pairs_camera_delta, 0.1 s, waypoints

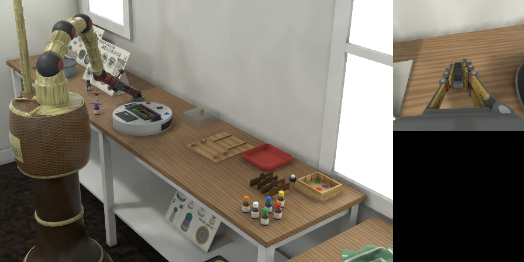R -377 -236 3690, 72 36 59, 46 38 -80, 21. Base. Camera 1400, 0 -91 -42

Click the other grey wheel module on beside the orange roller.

position x=+0 y=-2 z=-1 rotation rx=+0.1 ry=-0.7 rz=+0.2 grip=-20 | base forward=+0 left=+0 turn_left=+0.0
